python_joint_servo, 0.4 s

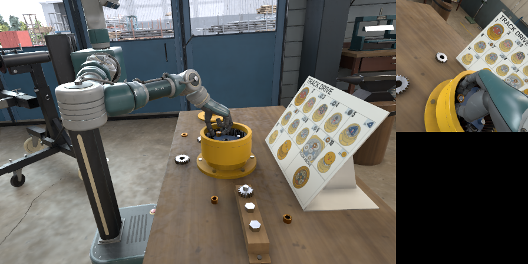R joints 55 85 -59 127 63 -58 42, 462 -277 104, 0 4 -100, 99 11 0, 23, tips 15 28 124, 24 66 125, 6 66 125, -10 41 63, -22 40 57. Torso joints 629. Base. Camera 305 -1056 453, 10 91 -40, 99 -13 -6
arm.servo_j([0.957, 1.484, -1.033, 2.214, 1.094, -1.005, 0.735])
arm.gripper.move(0.023)
arm.move_thumb(0.015, 0.028, 0.124)
arm.move_index(0.024, 0.066, 0.125)
arm.move_middle(0.006, 0.066, 0.125)
arm.move_ring(-0.010, 0.041, 0.063)
arm.move_little(-0.022, 0.040, 0.057)
torso.move(0.629)
base.move(0.000, 0.000, 0.000)

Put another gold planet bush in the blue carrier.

arm.servo_j([0.987, 1.489, -1.003, 2.219, 1.145, -1.047, 0.714])
arm.gripper.move(0.025)
arm.move_thumb(0.015, 0.025, 0.124)
arm.move_index(0.023, 0.068, 0.125)
arm.move_middle(0.006, 0.068, 0.125)
arm.move_ring(-0.010, 0.041, 0.064)
arm.move_little(-0.022, 0.040, 0.058)
